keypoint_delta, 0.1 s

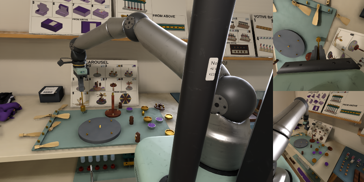R -280 335 856, 0 100 0, -49 0 87, 5. Camera 1295, 1 36 93, 100 -4 0

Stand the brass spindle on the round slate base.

R500484500497500505503500495
